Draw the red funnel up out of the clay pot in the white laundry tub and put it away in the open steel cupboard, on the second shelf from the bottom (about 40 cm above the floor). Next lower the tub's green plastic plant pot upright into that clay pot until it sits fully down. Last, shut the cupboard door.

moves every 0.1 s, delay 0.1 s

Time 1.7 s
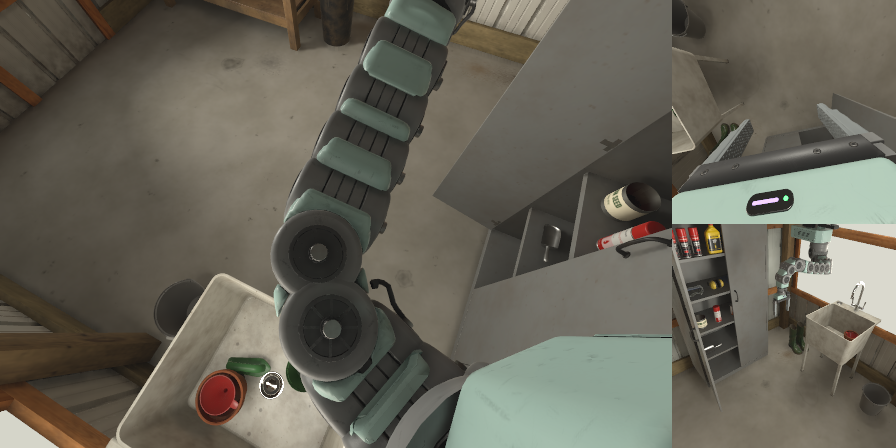C570 R543636376500600500543500590110e519563327

hold
B500499502
B501497508
B501494516
B502491525
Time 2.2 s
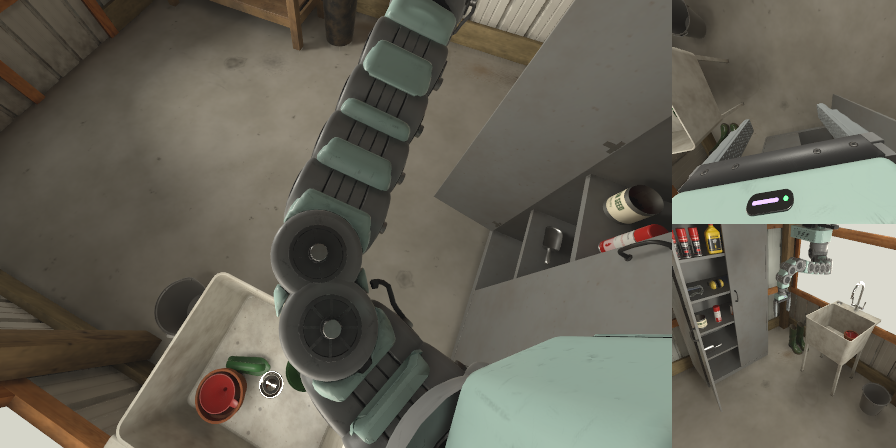C570 R543636376500600500543500590110e520563327

B502488533
B503485540
B503483546
B504481553
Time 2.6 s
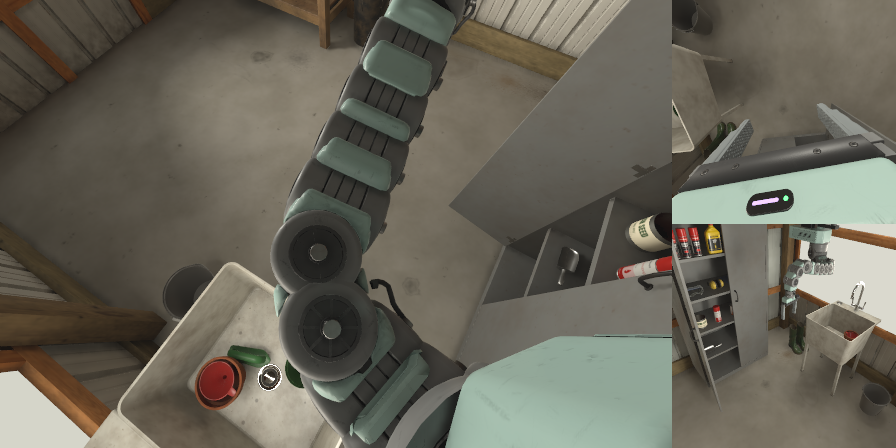C570 R543636376500600500543500590110e521563327

B505479559
B506476564
B506475569
B506474573
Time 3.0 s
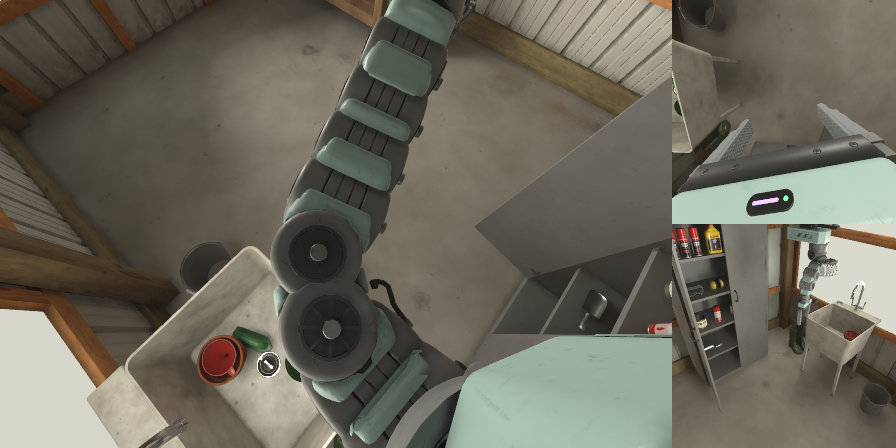C570 R543635376500600500543500590110e522563327

B506472576
B507471579
B507471580
B507471581
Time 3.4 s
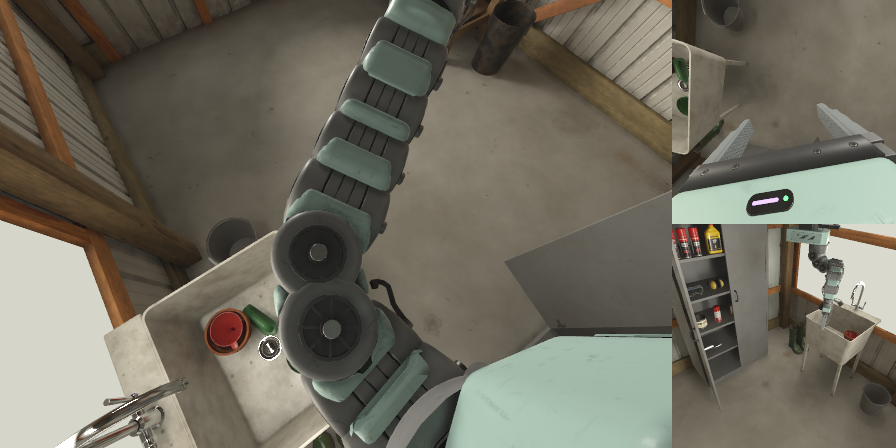C570 R543635376500600500543500590110e523563327

B507471581
B508471581
B507471579
B507472576
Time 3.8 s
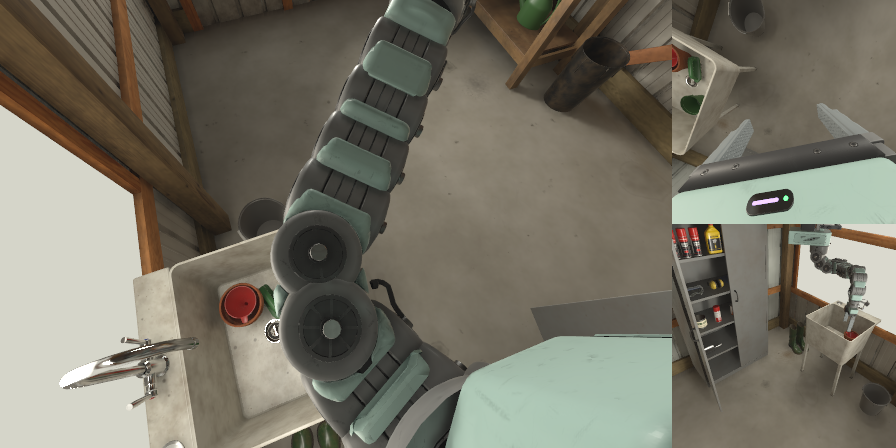C570 R543636376500600500543500590110e522563327

B506473573
B506475569
B505477564
B505479559
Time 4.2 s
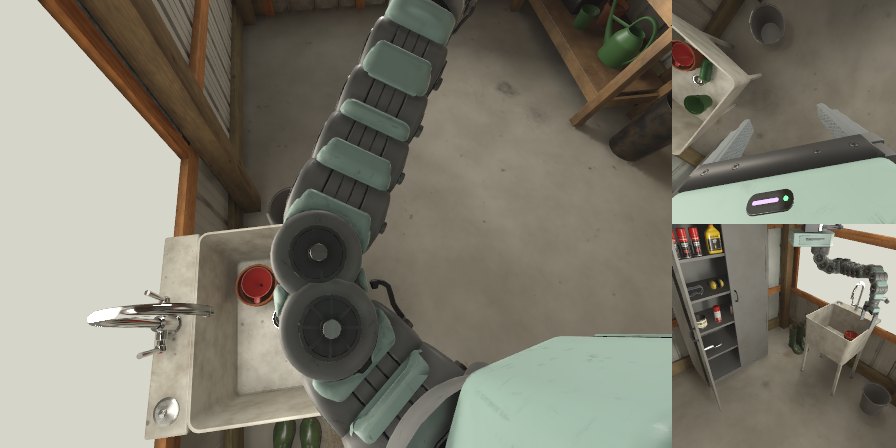C570 R543635376500600500543500590110e522563327

B504480553
B504483547
B503486540
B502488532
